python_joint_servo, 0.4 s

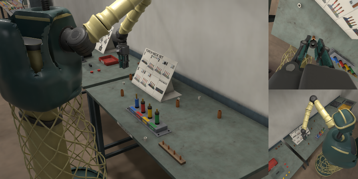R joints 131 30 30 132 98 42 -94, 533 -157 222, -1 0 -100, -12 -99 0, 24. Torso joints 835. Base. Camera -1059 -1331 957, 74 51 -43, 55 -84 -5
arm.servo_j([2.280, 0.531, 0.522, 2.301, 1.714, 0.736, -1.643])
arm.gripper.move(0.024)
torso.move(0.835)
base.move(0.000, 0.000, 0.000)

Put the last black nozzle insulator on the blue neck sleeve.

arm.servo_j([2.246, 0.490, 0.533, 2.333, 1.629, 0.705, -1.654])
arm.gripper.move(0.015)
